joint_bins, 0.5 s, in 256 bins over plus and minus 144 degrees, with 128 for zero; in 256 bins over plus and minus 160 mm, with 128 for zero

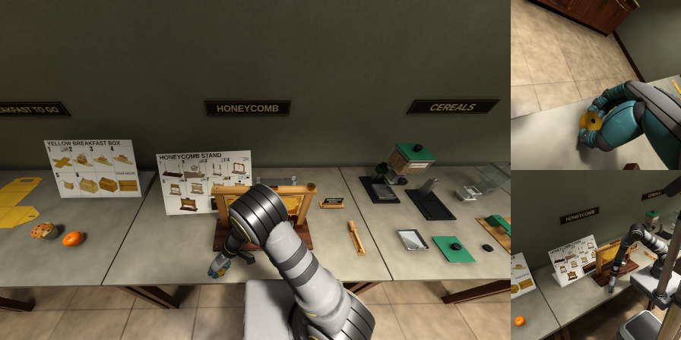R joints -49 45 -9 121 84 43 -157, 240 288 14, 0 0 -100, -51 86 0, 23, tips 13 23 104, 20 59 105, 5 59 104. Torso joints 589. Base. Head 0 45. Camera 21 160 784, 71 0 -71, 0 -100 0

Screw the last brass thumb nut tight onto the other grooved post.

128 128 128 128 128 128 128 17 131 150 117 127 117 124 128 118 124 128 128 128 128 128 128
